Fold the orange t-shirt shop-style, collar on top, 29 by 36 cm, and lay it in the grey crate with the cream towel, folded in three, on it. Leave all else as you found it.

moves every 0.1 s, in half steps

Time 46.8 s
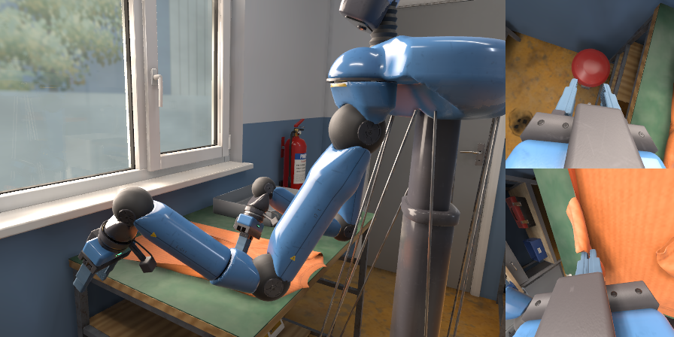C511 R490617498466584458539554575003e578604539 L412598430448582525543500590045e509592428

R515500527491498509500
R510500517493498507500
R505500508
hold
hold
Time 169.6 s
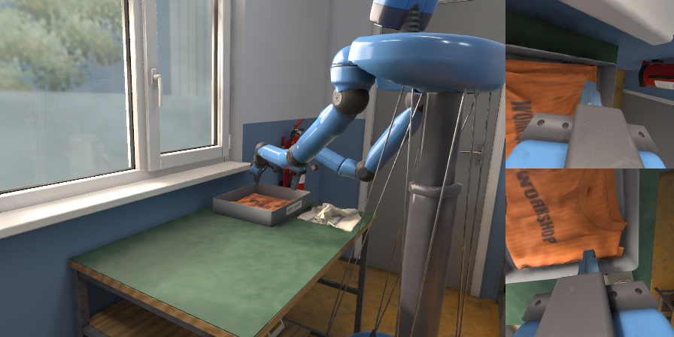C511 R554609685481598506554505584000e626574636 L507606714490581558557457570000e547553608

R520478522510500495500 L510478523502506500500
R509488509506500495500 L505488512
hold
hold
R500500500
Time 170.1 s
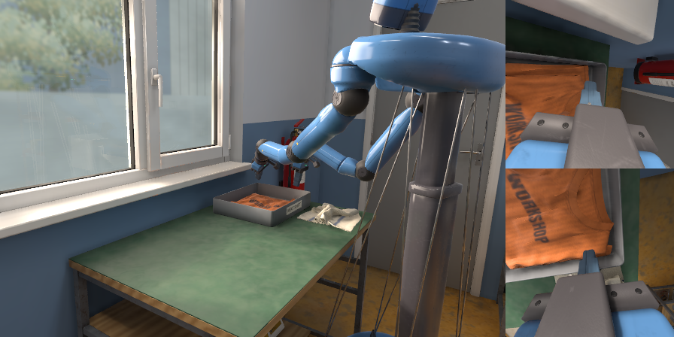C511 R556606688484598510555500584000e626574636 L509603717491580559559456568000e547550610

L500500500
R500510500e502510500 L500510500e500512498
R500526500e502526500 L500524500e500528498
R500540500e502540500 L500540500e500540498
R500548500e502544500 L500548500e500544500
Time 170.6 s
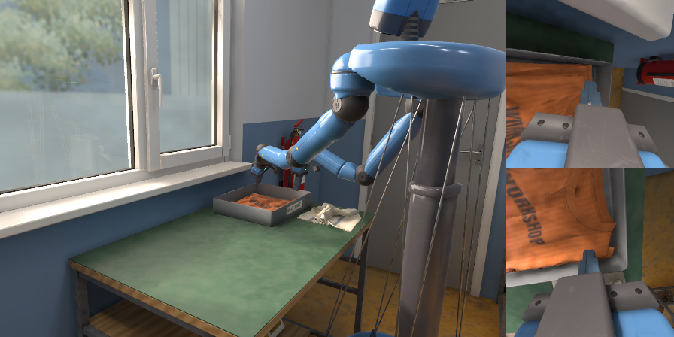C511 R556613688484598510555500584000e626579636 L509610717491580559559456568000e547555610

R500552500e504544498 L500552500e500542500
R500544500e502542500 L500546500e500540500
R502536500e500542500 L500536500e500542498
R500528500e498540502 L500526500e500546498
R500514500 L500514500
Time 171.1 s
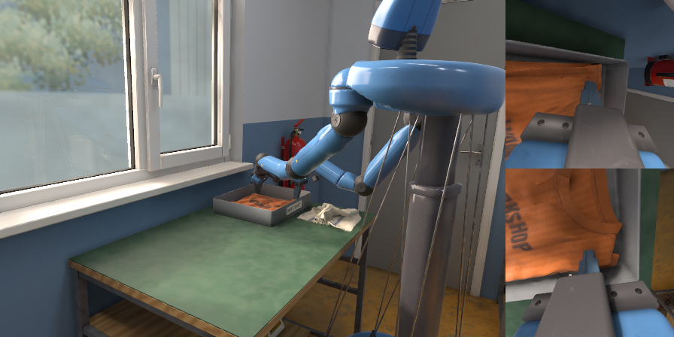C511 R556623688484598510555500584000e626591636 L509621717491580559559456568000e547567610

hold
hold
L502500498
hold
hold
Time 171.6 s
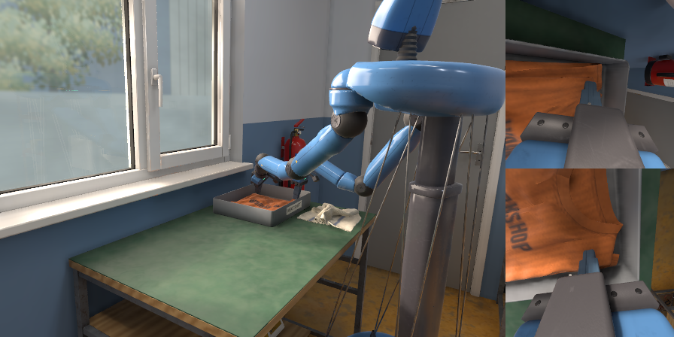C511 R556623688484598510555500584000e626591636 L509621717491580559559456568000e547568610

R500504500 L500504500
R500508498 L500510498
R500516498500500502500 L500516498502500500500
R502520498 L500522500
R502522500 L500524500
